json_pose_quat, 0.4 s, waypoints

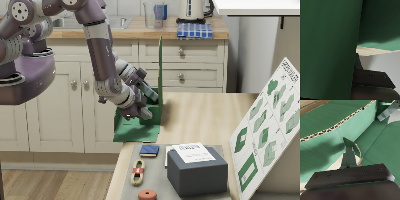R 503 -130 845, 46 62 -63, 0 71 70, 0. L 516 116 834, 77 -5 -63, 6 100 0, 7. Base. Camera 624 -1667 1380, -7 95 -30, 100 7 -1
{"right": {"position": [0.503, -0.130, 0.845], "rotation": [0.219, 0.088, 0.899, 0.368], "gripper": 0.000}, "left": {"position": [0.516, 0.116, 0.834], "rotation": [0.429, 0.026, 0.903, -0.013], "gripper": 0.007}, "base": [0.000, 0.000, 0.000]}

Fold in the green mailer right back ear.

{"right": {"position": [0.516, -0.085, 0.846], "rotation": [0.220, 0.071, 0.926, 0.300]}, "left": {"position": [0.516, 0.116, 0.825], "rotation": [0.440, 0.022, 0.898, -0.010]}, "base": [0.000, 0.000, -0.001]}
